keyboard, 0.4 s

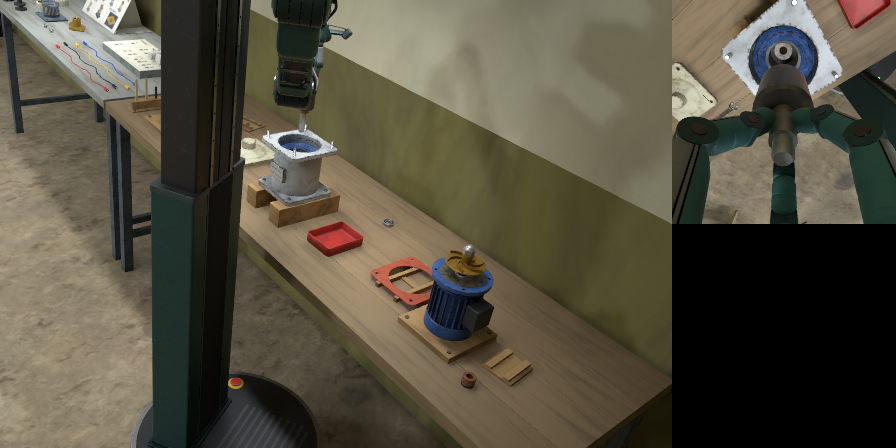R 0 572 1743, 0 100 0, -46 0 -89, 14, tips 0 -16 152, 13 7 152, -13 7 152. Base. Camera 986, 7 51 86, 99 -13 0

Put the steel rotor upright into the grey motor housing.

> d1 f28 s1 i1 z22
